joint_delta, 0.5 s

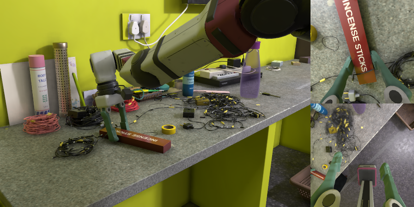R joints 89 12 33 -157 105 -145, 620 -51 300, 22 12 -97, -31 -93 -18, 100. L joints 36 46 46 49 -103 -137, 425 500 18, -13 -22 -97, -87 49 0, 43. Torso joints 699. Camera -392 372 355, 96 3 -29, 3 -100 0

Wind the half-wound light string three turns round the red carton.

R498499507500504502500 L507538485549492484491
